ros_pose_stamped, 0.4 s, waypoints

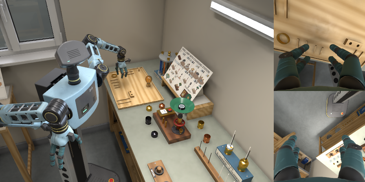R 270 -389 424, 0 0 -100, 0 100 0, 112, tips 19 -66 131, 19 66 131, -19 66 131, -19 -66 131. L 17 654 121, 1 -1 -100, 83 -56 1, 51, tips 19 34 131, 19 -34 131, -19 -34 131, -19 34 131. Base. Camera 754 -841 1175, -30 75 -59, 93 37 0
right_pose: {position: {x: 0.2696, y: -0.3885, z: 0.4241}, orientation: {x: 0.000, y: -1.000, z: -0.001, w: 0.000}}
right_gripper: {position: 0.1117}
right_thumb: {thumb_x: 0.0186, thumb_y: -0.0659, thumb_z: 0.1312}
right_index: {index_x: 0.0186, index_y: 0.0657, index_z: 0.1312}
right_middle: {middle_x: -0.0186, middle_y: 0.0657, middle_z: 0.1312}
right_ring: {ring_x: -0.0186, ring_y: -0.0657, ring_z: 0.1312}
left_pose: {position: {x: 0.0167, y: 0.6540, z: 0.1208}, orientation: {x: 0.884, y: 0.467, z: 0.000, w: 0.005}}
left_gripper: {position: 0.0514}
left_thumb: {thumb_x: 0.0189, thumb_y: 0.0338, thumb_z: 0.1307}
left_index: {index_x: 0.0186, index_y: -0.0338, index_z: 0.1308}
left_middle: {middle_x: -0.0186, middle_y: -0.0338, middle_z: 0.1309}
left_ring: {ring_x: -0.0186, ring_y: 0.0340, ring_z: 0.1307}
base: {forward: 0.0000, left: 0.0000, turn_left: 0.000}

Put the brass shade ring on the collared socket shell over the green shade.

right_pose: {position: {x: 0.2693, y: -0.3878, z: 0.4243}, orientation: {x: 0.000, y: -1.000, z: -0.001, w: 0.001}}
left_pose: {position: {x: -0.1133, y: 0.7575, z: 0.0608}, orientation: {x: 0.736, y: 0.677, z: 0.000, w: 0.000}}
left_thumb: {thumb_x: 0.0189, thumb_y: 0.0340, thumb_z: 0.1306}
left_index: {index_x: 0.0186, index_y: -0.0336, index_z: 0.1308}
left_middle: {middle_x: -0.0186, middle_y: -0.0339, middle_z: 0.1306}
left_ring: {ring_x: -0.0186, ring_y: 0.0341, ring_z: 0.1304}
base: {forward: 0.0000, left: -0.0001, turn_left: 0.000}
